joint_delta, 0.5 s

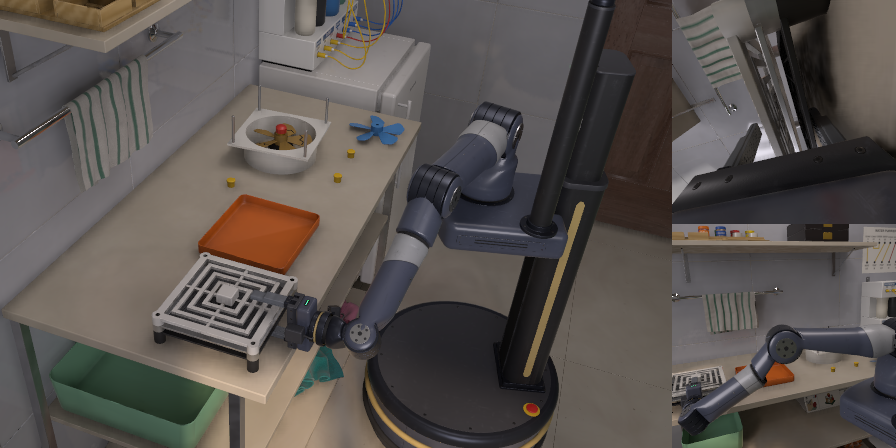R joints -63 93 29 86 -80 32, 561 506 56, 96 -28 -4, -4 1 -100, 70. Torso joints 502. Base. Camera 402 1614 1087, 1 -81 -58, -100 -6 7

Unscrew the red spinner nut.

R475490524513479511505 B500500500
